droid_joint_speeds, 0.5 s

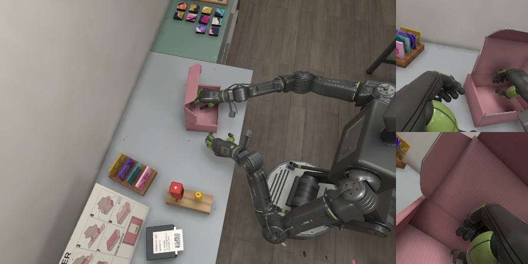R joints 72 5 -69 53 25 -34 43, 741 46 915, 46 18 -87, 81 31 50, 23, tips 15 28 125, 21 66 125, 4 66 125, -13 66 121, -27 68 109. L joints 40 38 -23 114 40 -73 82, 571 169 991, 33 -68 -65, -90 -44 1, 65, tips 15 -7 124, 21 -87 126, 4 -87 125, -13 -88 122, -28 -89 109. Torso joints 359. Base. Camera 432 629 2025, 20 -38 -90, -89 -45 -1

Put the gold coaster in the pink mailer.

[0.12, 0.27, 0.03, 0.62, 0.09, -0.43, 0.09, 0.76, 0.000, 0.000, 0.000, 0.000, 0.000, 0.000, 0.000, 0.000, 0.000, 0.000, 0.000, 0.000, 0.000, 0.000, 0.000, 0.00, 0.00, 0.00, -0.01, 0.01, 0.01, -0.01, 0.33, 0.000, 0.000, 0.000, 0.000, 0.000, 0.000, 0.000, 0.000, 0.000, 0.000, 0.000, 0.000, 0.000, 0.000, 0.000, 0.000, 0.000, 0.000, 0.000]
